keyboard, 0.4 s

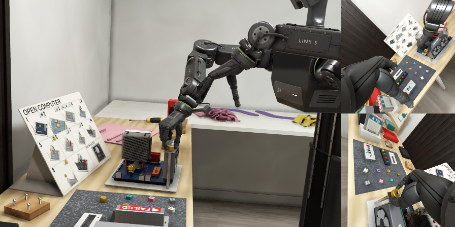R 23 355 1200, 0 100 0, -78 0 -62, 14, tips 13 21 105, 12 58 105, 6 38 58, -8 34 53, -18 34 47. L 139 162 998, 0 100 0, 95 0 -30, 81, tips 13 10 103, 18 -89 104, 3 -90 105, -11 -90 102, -24 -88 86. Base. Camera 513, 1 20 98, 100 -6 0

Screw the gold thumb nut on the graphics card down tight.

R> x11 thumb -12 9 0 index 13 -8 0
